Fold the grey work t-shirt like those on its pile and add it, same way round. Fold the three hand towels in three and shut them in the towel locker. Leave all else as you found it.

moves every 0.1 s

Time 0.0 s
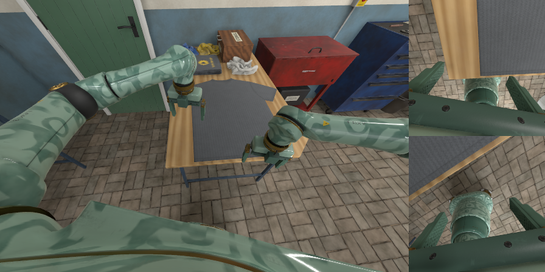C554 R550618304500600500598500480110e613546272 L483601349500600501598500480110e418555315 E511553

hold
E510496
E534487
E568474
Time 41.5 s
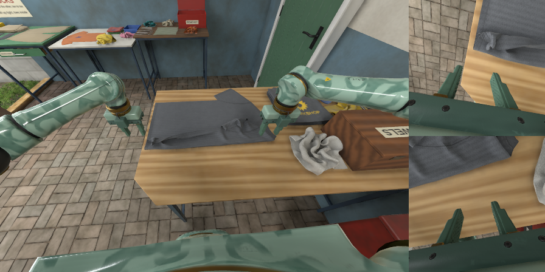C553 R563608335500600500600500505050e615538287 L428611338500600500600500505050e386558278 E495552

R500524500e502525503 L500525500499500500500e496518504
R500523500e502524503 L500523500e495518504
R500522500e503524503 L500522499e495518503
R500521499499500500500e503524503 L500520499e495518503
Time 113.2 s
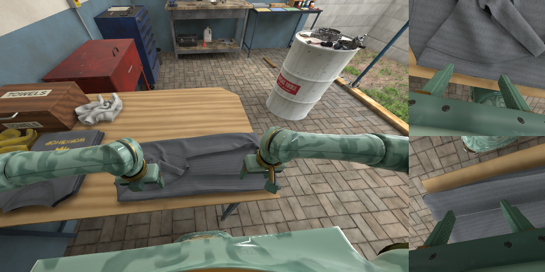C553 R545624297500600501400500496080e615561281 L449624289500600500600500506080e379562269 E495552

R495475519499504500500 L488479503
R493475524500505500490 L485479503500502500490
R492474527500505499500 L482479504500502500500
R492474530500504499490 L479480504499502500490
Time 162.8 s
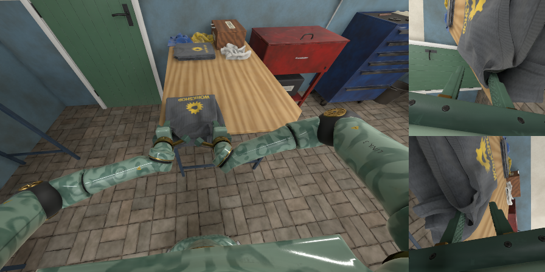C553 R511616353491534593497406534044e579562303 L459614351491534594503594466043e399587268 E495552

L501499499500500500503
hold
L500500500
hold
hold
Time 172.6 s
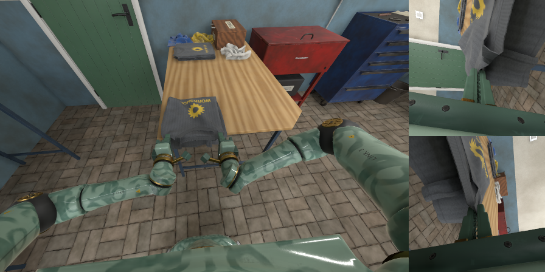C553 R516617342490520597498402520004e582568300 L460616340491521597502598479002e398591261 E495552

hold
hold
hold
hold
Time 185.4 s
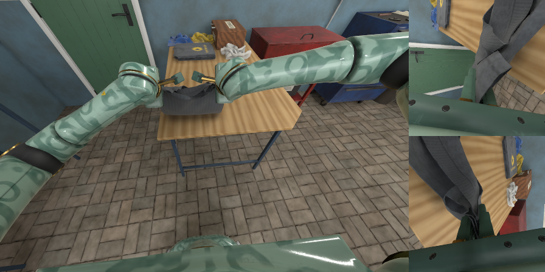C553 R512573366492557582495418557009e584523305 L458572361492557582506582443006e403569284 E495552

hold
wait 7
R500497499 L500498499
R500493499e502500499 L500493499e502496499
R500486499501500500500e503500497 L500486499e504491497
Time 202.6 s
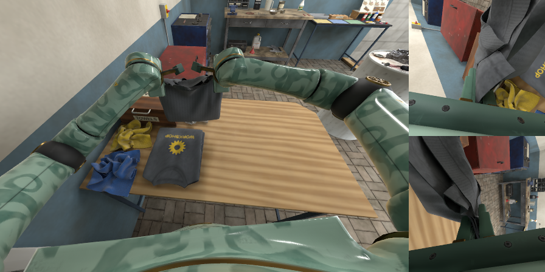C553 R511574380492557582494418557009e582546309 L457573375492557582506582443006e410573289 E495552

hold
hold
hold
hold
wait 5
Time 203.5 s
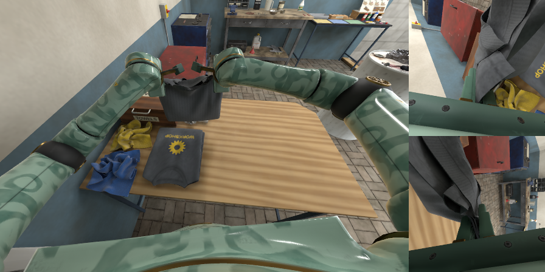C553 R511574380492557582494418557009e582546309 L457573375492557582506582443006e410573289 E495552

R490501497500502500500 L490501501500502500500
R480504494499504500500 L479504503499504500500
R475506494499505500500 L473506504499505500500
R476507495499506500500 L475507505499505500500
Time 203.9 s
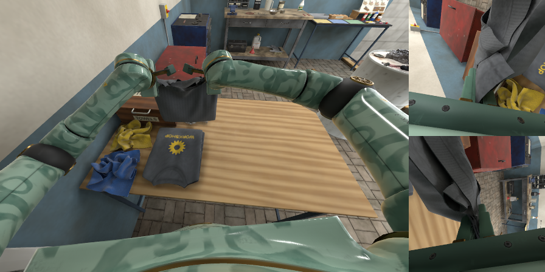C553 R504576379496558581497418558009e575547311 L450575377496558581503582442006e404573286 E495552

R480508497499506501500 L479508505499505500500
R482509498499505501500 L482509505499505500500
R483510500499504500500 L483510505499504500500
R484511500498503500500 L484511506498503500500
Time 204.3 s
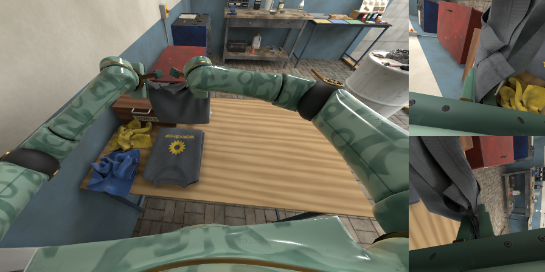C553 R496580379502559581501419559009e564549313 L442579379501559581499581441006e397572283 E495552

R485513501498503500500 L485512507498503500500
R486515502498503501500 L486514507498503500500
R487515502498503501500 L487516508498503500500
R488517502497503500500 L488518508498503500500
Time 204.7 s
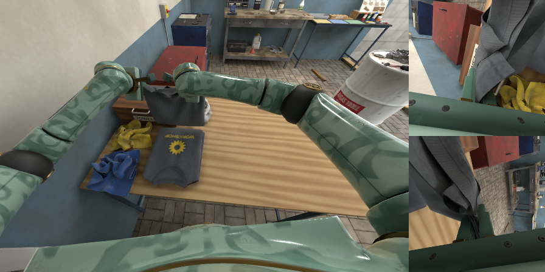C553 R490586380505562578504421562009e555552312 L436585383505562578496579438006e395572281 E495552

R489519504497503500500 L490519509498503500500
R491518505498503501500 L492518508498503500500
R495510502 L496511505
R499503500
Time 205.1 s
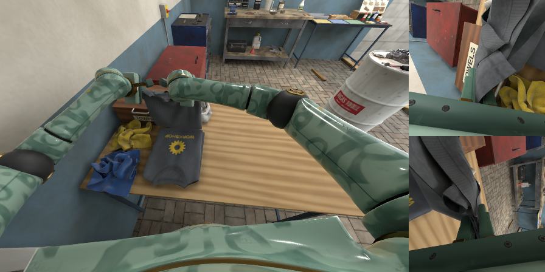C553 R486593381508564576507423564009e548554311 L432593387508564576494577436006e396572281 E495552

hold
R501499499
hold
hold
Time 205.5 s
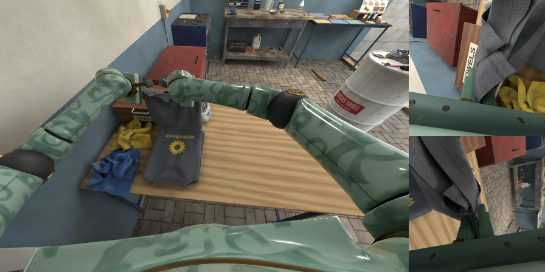C553 R486593381508564576507423564009e548555311 L432593387508564577494577436006e396572281 E495552

hold
hold
hold
hold
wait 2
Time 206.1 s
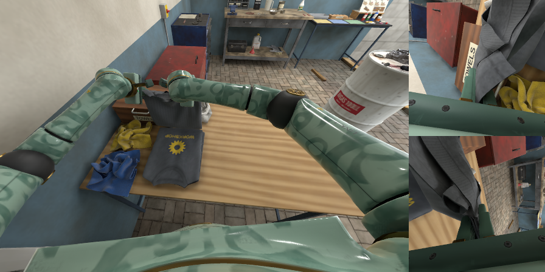C553 R486593381508564576507423564009e548555311 L432593387508564577494577436006e396572281 E495552

R502507498 L502507498
R503515498 L503515497
R502519497e501506499 L502518497
R501517495 L501517495
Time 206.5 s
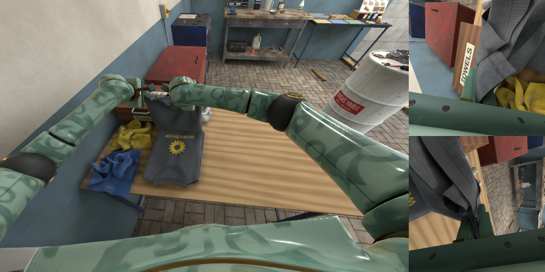C553 R487599381508564576507423564008e549557311 L433598386508564577494577436006e396575280 E495552

R500517489 L500517489
R499516483 L499515483
R498515478 L498515478
R498515475 L497516475
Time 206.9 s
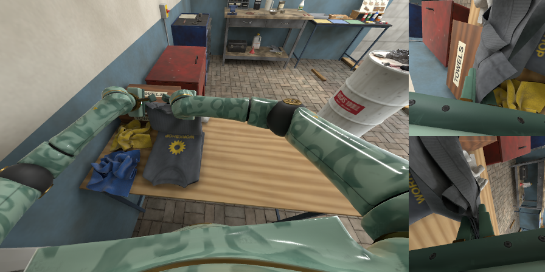C553 R486606374508564576507423564008e550561310 L433605380508564577494577437006e393579274 E495552

R498516475 L498516476
R498517477501500500500 L499516477
R499517478 L498517478501500501500
R499518478501501500500 L498518478
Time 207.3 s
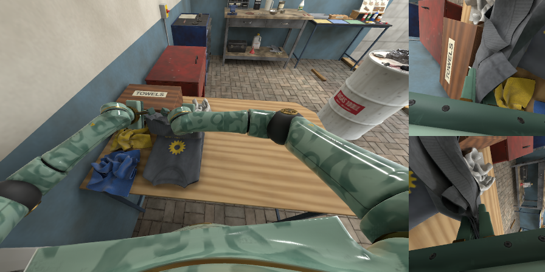C553 R485613364507563577506422563008e551567307 L432612370508563577494578437006e388582266 E495552

R498519477501501500500e498512494 L498519477502500500500
R497517479 L498517479
R499510487501500500500 L499510487
hold
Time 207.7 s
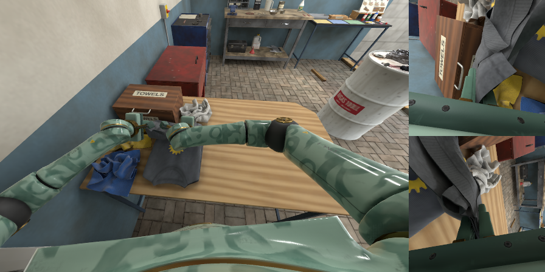C553 R484620356508562578506421561008e551572305 L431619362508562578494579439006e386585259 E495552

R501501500
L500500500
hold
hold
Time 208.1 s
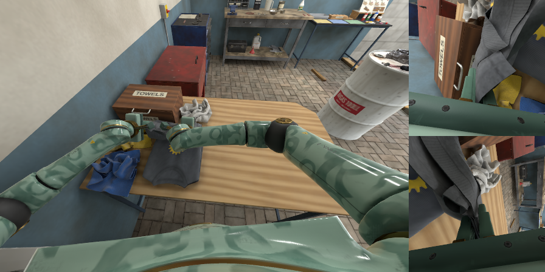C553 R485620356508562578506421561008e551572305 L431619362508562578494579438006e386585258 E495552

hold
hold
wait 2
Le504506497
Le512517493
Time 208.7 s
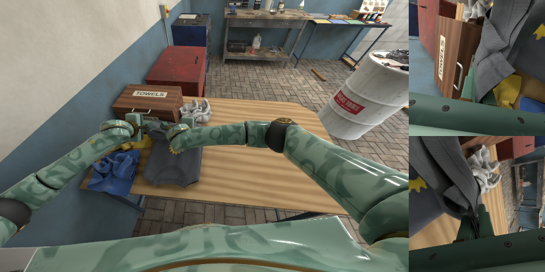C553 R485620356508562578506421561008e551572305 L431619362508562578494579438006e386586258 E495552

Le519524490
L501500499e523526489
L501500500501500500490e527525490
L501499500e530525491
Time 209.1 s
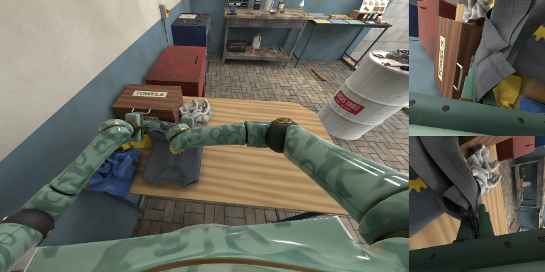C553 R485620356508562578506421561008e551572305 L431619362508562578494579439005e396597254 E495552

Le532523492
L500500499e526516495
Le513508498
hold
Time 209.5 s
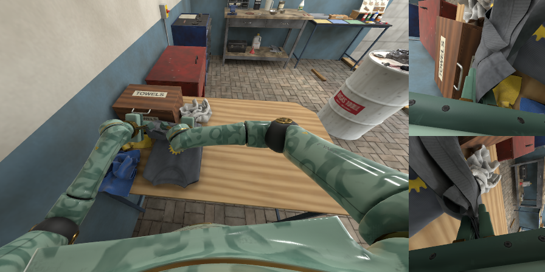C553 R484620356508562578506421561008e551572305 L431619362508561579494579439005e405603251 E495552

hold
L500499500500501500500
hold
R500504494 L500504494
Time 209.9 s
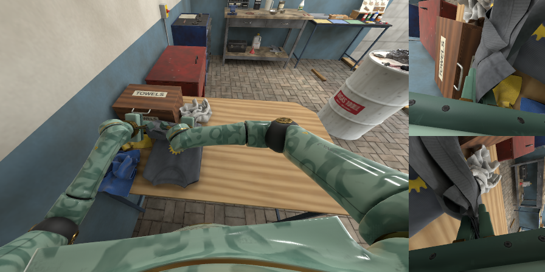C553 R485620356508562578506421561008e551572305 L431619362508561579494579439005e405603251 E495552

R499513483501500500500 L499513483
R498520475 L498520474501500500500
R497522472502501500500 L498521472502500500500
R497521474 L498521474502500500500
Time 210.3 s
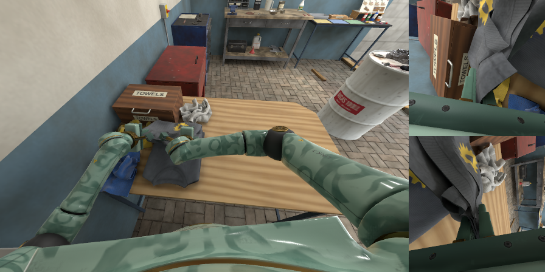C553 R484627348508560580506420560008e550578302 L430626353508560579494580440005e403605241 E495552

R498522476501500500500e495514489 L498522477
R499521478501500500500e495512490 L498521479502500500500
R499520480502500500500 L498520479
R498519481 L498519480e503503477
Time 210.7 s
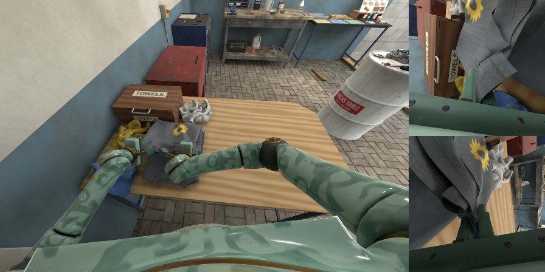C553 R483637338508558581506419558008e548585297 L429636344508558581495581442005e402607230 E495552

R498518482501500500500 L498518482501500501500
R499518484501501500500 L499518484502500500500
R499519485502501500500 L499518485502500500500
R499514488 L499515488
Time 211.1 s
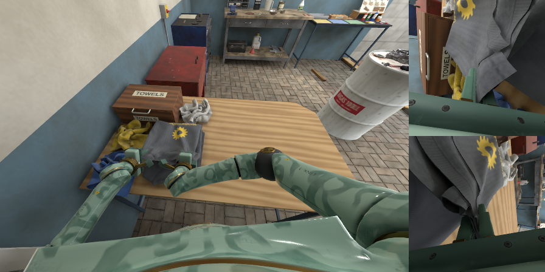C553 R482645331509556582506417556008e545590292 L428644337508557582495582444005e404607222 E495552

R499507493
hold
hold
hold
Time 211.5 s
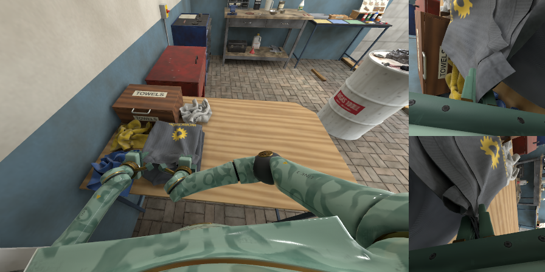C553 R482646330509556582506417556008e545591290 L428646335508556582495583444005e404607220 E495552

R501499500
hold
hold
R501500492 L502500491501501500500
R502501484501500500500 L503501483
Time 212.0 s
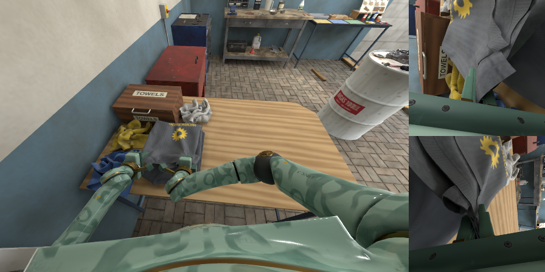C553 R482646328509556582506417556008e545591290 L428646334508556582495583444005e404607219 E495552

R503502481e501508493 L502502481502500500500
R502504482502500500500e500507493 L501504483
R500507486 L501507486501500500500
R499509488 L500509488501500500500
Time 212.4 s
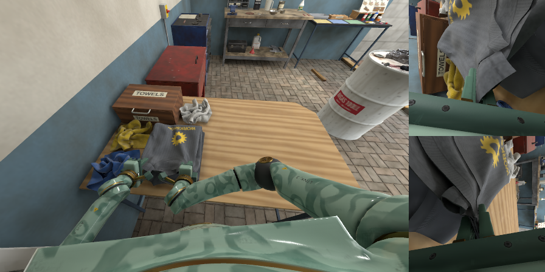C553 R482648321508554584505416554008e545595287 L429647327508555583495584446005e405607212 E495552

R499511489501501500500 L499511490502500500500
R499512491 L499512491
R499512493501500500500 L499511493
R500510496 L499511495
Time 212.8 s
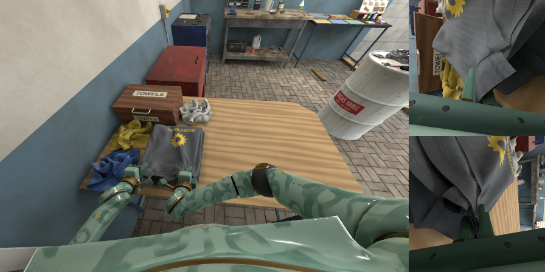C553 R482653318509553584505415553008e543597283 L428652323509553584495585447005e406606208 E495552

R500510497 L500510497
R500510498 L500509498
L500505499
L500503500
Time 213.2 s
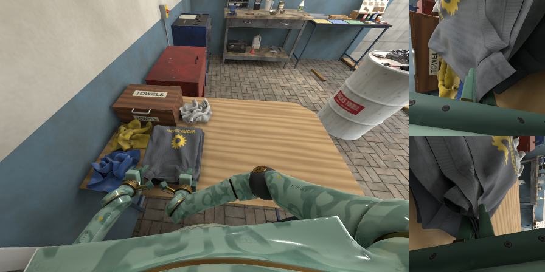C553 R482656317509552585505415552009e542598282 L428656322509553584495585447005e407607208 E495552

hold
R501501500
hold
R501501500499500500512 L500500501500500500515
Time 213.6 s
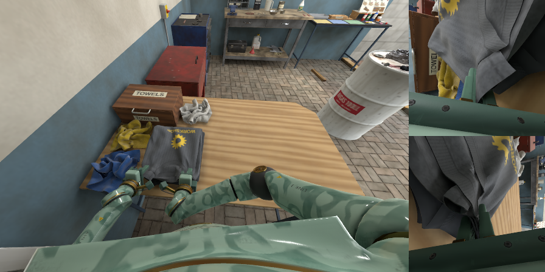C553 R482657317508552585505415552010e542598282 L428656322509553584495585447008e407607208 E495552

R501497502 L501497502
R501494503499500500508 L501495503499500500508
R501492505 L501493505
R500493504500500500508 L501493504500500500509
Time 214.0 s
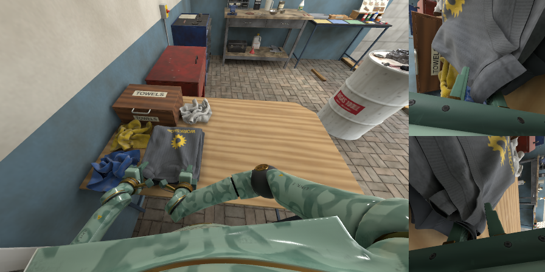C553 R482654318509553585505415552036e543597283 L428653324508553584495585447036e407607208 E495552

R500494503e500496505 L500494503
R500495502 L500496502
R500496497 L500497497
R500498490500500500504 L500497490500500500504
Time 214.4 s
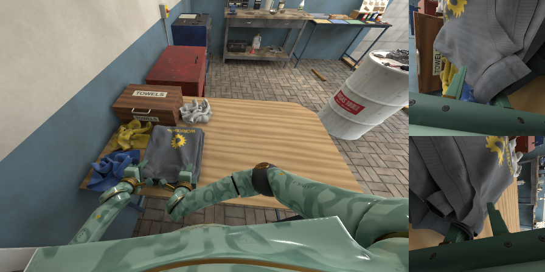C553 R482652317508553584505415553040e544597284 L428652323508553584495585447040e406606208 E495552

R499498483 L499498483
R498499479 L498499479
R498500479499501500500 L498500478
R498500479498501501500 L498500480499500500500
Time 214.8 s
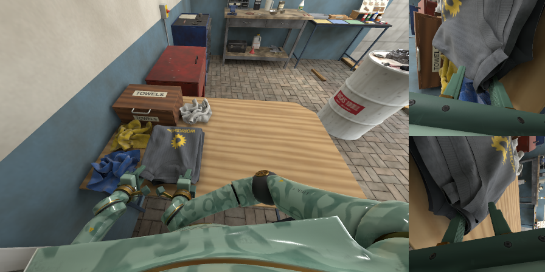C553 R481652309509554584505416554040e544600279 L428651314508553584495585447040e406604201 E495552

R498500480498500501500e499506491 L498501480498500500500
R498501480498500500500e498505491 L499501480497500500500
R498501481496500500500 L499500481496500501500
R499500482494500500500 L498500482494500501500
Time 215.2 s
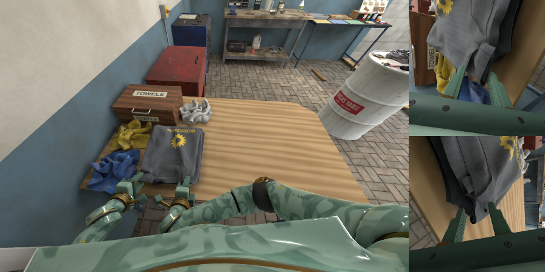C553 R480653301508558581506419558040e543603275 L427652306508558581494582443040e404601195 E495552

R499500483494500500500 L499500484493500501500e494492492
R499499485494500501500 L499499485493500501500e494493493
R499499490495500501500 L499499490495500500500e496496496
hold
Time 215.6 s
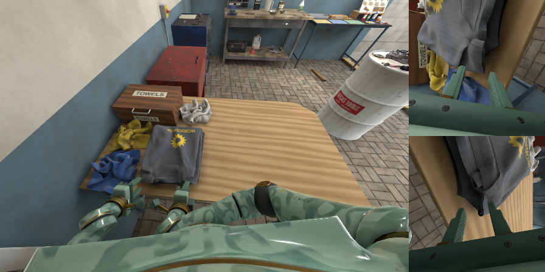C553 R480652296508564576507423564040e544604273 L426652301508564576494577436040e402598192 E495552

hold
L500500500
hold
R502497501501500500490 L501496501500500500490
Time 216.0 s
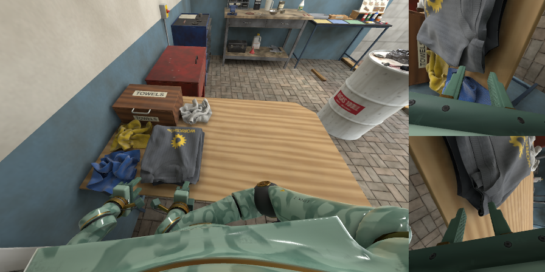C553 R480652296508564576507423564040e544604273 L426652301508565576494576436039e402598192 E495552

R506491506 L501489506
R509485511502500500482 L500483512500500500490
R508482516503500500500 L500480517
R506481519502500500495 L501478520500501501495
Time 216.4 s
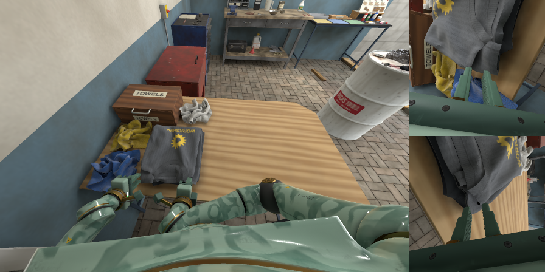C553 R483646301508562578507422562015e548604275 L426644306507565576494576436015e399598195 E495552

R504480524500500499500e506490517 L502476525498501501500
R503480529499500500495e506486522 L502474529496500500495
R502479535498500500500e506483524 L503472535495500500500
R503477539498500500497e506481525 L503472539495500500500
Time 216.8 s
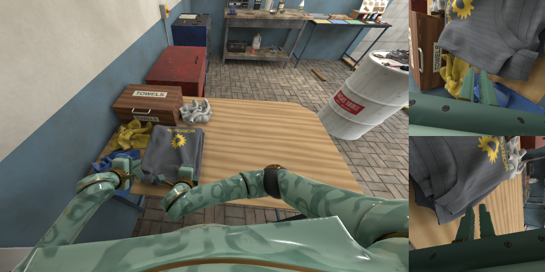C553 R484637314508564577506423563004e551599283 L427633320507569572493573432010e397602210 E495552

R503476542498500500500e506478526 L504471543495500501500
R502476544498500501495e506476526 L504472544495500501490
R502478543498500501500e505475525 L504475543496500500500
R502478542497500500500 L503477542496500500500
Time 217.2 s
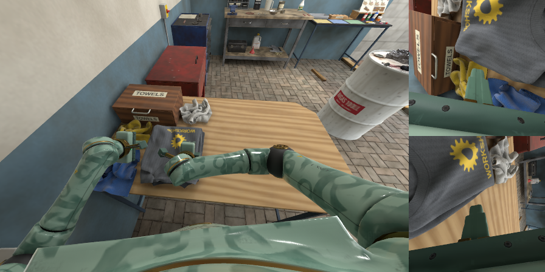C553 R486628333508566574507425566000e553588294 L429622339507573567493568427000e399604234 E495552

R500478541495499500500 L503480541496500500500
R499479541493499501500 L503482541496500500500e515492549
R497479542493500501500 L504483541496500500500
R496480541493500501500 L504485540496500501500
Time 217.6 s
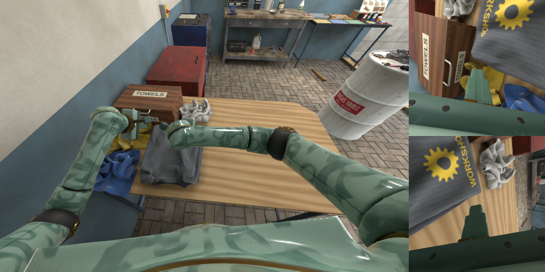C553 R485619351508574567507432573000e552578302 L431615356507578562492563423000e404601256 E495552

R494480541493499501500 L503486541496500501500
R493480543492499501500 L504487542496500500500
R493480544492500501500 L503489542497499500500
R493483536494500501500 L503492535497499500500
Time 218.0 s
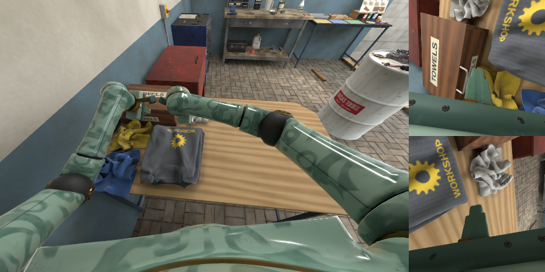C553 R482611370507581558508442581000e545567307 L432610374506582557492558419000e411591275 E495552

R496491519 L502496519
R499497504
L500500498
hold
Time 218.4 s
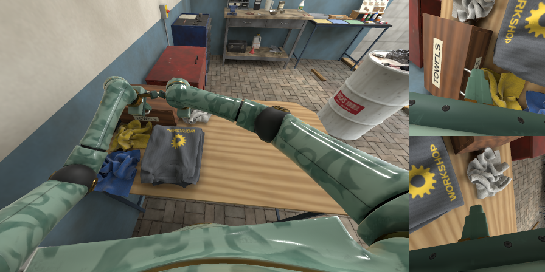C553 R482610373506582557508443581000e542564308 L433609378506582557492557418000e413588280 E495552

hold
hold
R500500500 L500500500
R500500500 L499500500
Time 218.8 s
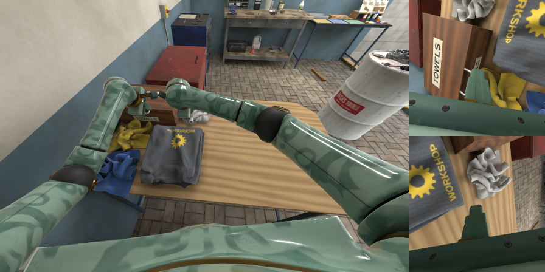C553 R482610373506582557508442581000e542564307 L433609378506582557492557418000e413588279 E495552

hold
L500500500
hold
hold
R500503500e501505500 L500503499e499504500
